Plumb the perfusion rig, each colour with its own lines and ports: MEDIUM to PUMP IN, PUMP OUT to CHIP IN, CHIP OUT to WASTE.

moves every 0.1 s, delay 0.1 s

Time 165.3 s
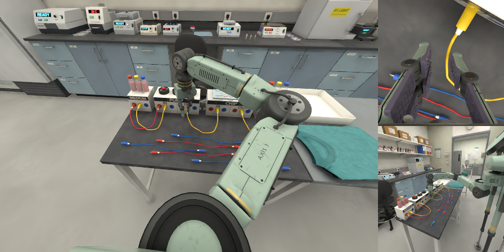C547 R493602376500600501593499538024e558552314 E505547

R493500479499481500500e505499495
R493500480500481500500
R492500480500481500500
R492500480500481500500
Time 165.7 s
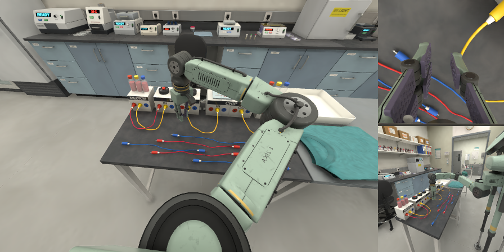C547 R490602367500600501579499562024e561552312 E505547

R492500480499481500500
R492500480499481500500
R492502480499481500500e503502498
R492505481500481500500e503503498
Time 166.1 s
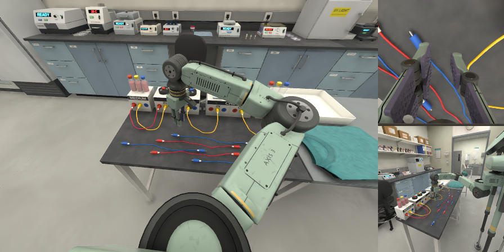C547 R487602359500600500559499581024e562554311 E505547

R493513484500482500500e504509499
R494521488499482501500e502513501
R496522491499484500500e503514501
R498516494500489500500
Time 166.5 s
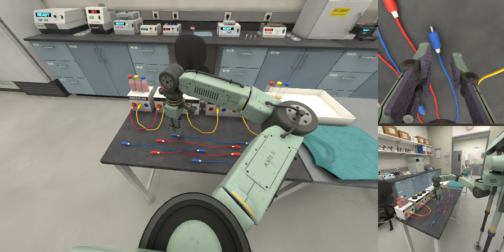C547 R484608352500600500535500594024e564557311 E505547

R499507497500494500500
hold
hold
R500507500500496500500
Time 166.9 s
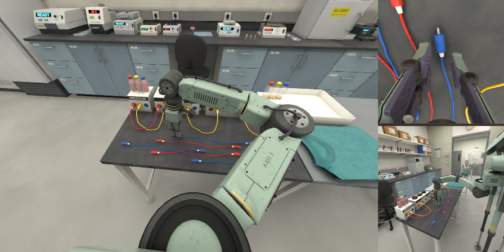C547 R484611351500600500528500596024e564560311 E505547

R500514500500491500500
R500517500500489500500
R501514501500491500500
R501509500
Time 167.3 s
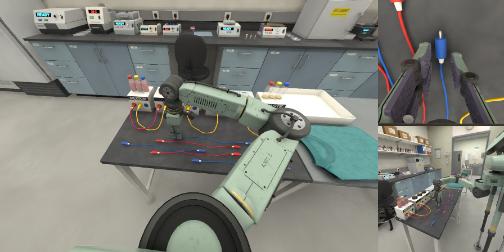C547 R484616351500600500516500599024e564563311 E505547

R500505500
hold
hold
R500500500500500500476
hold
